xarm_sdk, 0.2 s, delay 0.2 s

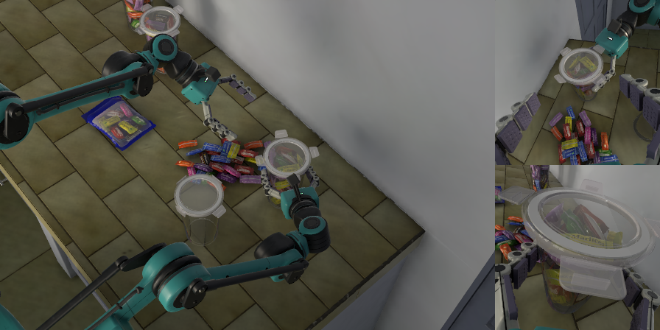R 825 -16 133, 44 83 -36, 88 -47 0, 96. L 774 88 286, 39 -71 -59, -88 -48 0, 116. Camera 110 -668 1549, 38 42 -82, 76 -65 2
right.set_servo_cartesian([824.9, -16.0, 133.2, 179.9, -69.1, 62.2])
right.set_gripper_position(703)
left.set_servo_cartesian([774.2, 88.5, 285.9, -179.9, -53.7, -61.4])
left.set_gripper_position(848)

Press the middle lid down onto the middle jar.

right.set_servo_cartesian([838.1, -14.5, 143.1, 179.9, -69.2, 62.1])
right.set_gripper_position(631)
left.set_servo_cartesian([762.0, 112.0, 290.4, -180.1, -54.0, -54.8])
